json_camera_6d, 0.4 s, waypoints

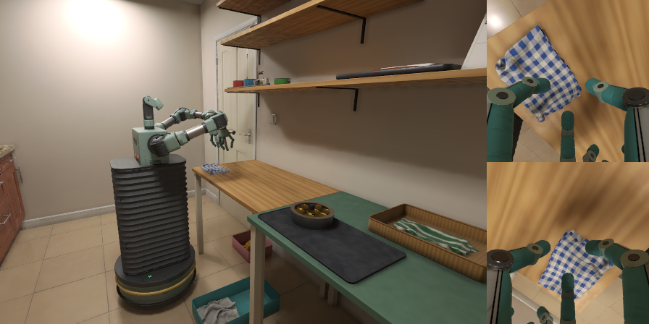R -119 -107 1889, 22 91 36, -83 37 -42, 50, tips 0 -33 147, 29 16 146, -29 17 146. L -197 -139 2018, 23 90 36, 83 -37 42, 51, tips 0 33 147, 29 -17 147, -29 -17 146. Base. Camera 546, 1 -97 -24
{"right": {"position": [-0.119, -0.107, 1.889], "rotation": [0.510, 0.207, -0.835, -0.832, 0.367, -0.417], "gripper": 0.050, "thumb": [0.000, -0.033, 0.147], "index": [0.029, 0.016, 0.146], "middle": [-0.029, 0.017, 0.146]}, "left": {"position": [-0.197, -0.139, 2.018], "rotation": [-0.513, -0.205, 0.834, 0.828, -0.374, 0.418], "gripper": 0.051, "thumb": [0.000, 0.033, 0.147], "index": [0.029, -0.017, 0.147], "middle": [-0.029, -0.017, 0.146]}, "base": [0.000, 0.000, 0.000]}

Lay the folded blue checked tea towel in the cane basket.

{"right": {"position": [-0.236, 0.012, 1.918], "rotation": [0.496, 0.208, -0.843, -0.868, 0.129, -0.479], "gripper": 0.050, "thumb": [0.000, -0.034, 0.146], "index": [0.029, 0.016, 0.146], "middle": [-0.028, 0.016, 0.146]}, "left": {"position": [-0.311, -0.019, 2.046], "rotation": [-0.501, -0.207, 0.840, 0.866, -0.135, 0.482], "gripper": 0.050, "thumb": [0.000, 0.034, 0.147], "index": [0.030, -0.017, 0.147], "middle": [-0.029, -0.017, 0.147]}, "base": [0.000, 0.000, 0.000]}
